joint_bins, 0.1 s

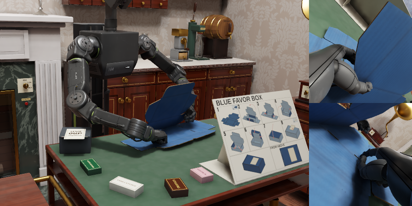R joints 35 31 -37 65 104 -73 -87, 522 -144 -13, 1 39 -92, 4 92 39, 0, tips 28 66 78, 24 94 102, 5 34 53, -8 31 49, -19 32 46. L joints 21 55 -54 105 132 -13 15, 463 99 66, -4 -99 -11, -95 1 30, 42, tips 12 -13 104, 20 -68 105, 5 -68 105, -8 -34 56, -18 -33 50. Torso joints 692. Base. Camera 1396 -1247 556, -62 75 -26, 76 65 4

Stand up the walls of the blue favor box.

128 128 128 128 128 128 128 0 128 128 128 128 128 128 128 128 128 128 128 128 128 128 128 101 118 156 137 128 120 102 126 128 128 128 128 128 128 128 128 128 128 128 128 128 128 128 128 128 128 128
